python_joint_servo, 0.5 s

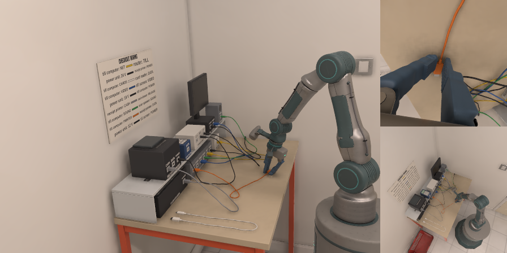R joints 25 9 135 8 19 72, 424 -169 833, 28 -8 -96, 93 -25 29, 15. Torso joints 31. Base. Camera -30 1352 1594, 46 -83 -31, -88 -47 -8
arm.servo_j([0.434, 0.165, 2.352, 0.147, 0.337, 1.265])
arm.gripper.move(0.015)
torso.move(0.031)
base.move(0.000, 0.000, 0.000)

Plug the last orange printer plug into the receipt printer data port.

arm.servo_j([0.429, 0.134, 2.340, 0.154, 0.376, 1.253])
arm.gripper.move(0.000)
